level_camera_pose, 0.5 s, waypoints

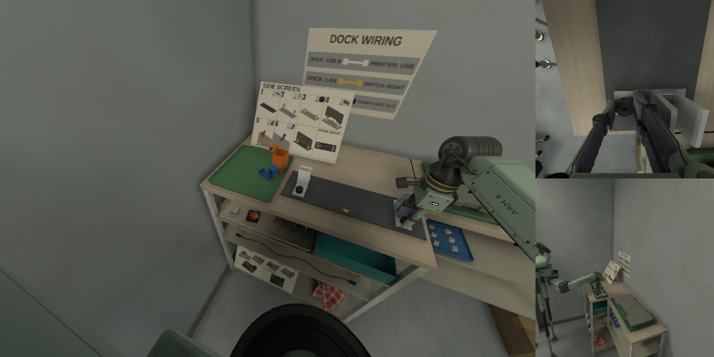R 427 462 319, 0 100 0, 44 0 90, 25. Base. Head 23 42. Camera 1346, 0 68 74, 100 0 0
R607615330500600500544500590025 B500500500 E500500

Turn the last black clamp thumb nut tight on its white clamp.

R607615330500600500600500501020
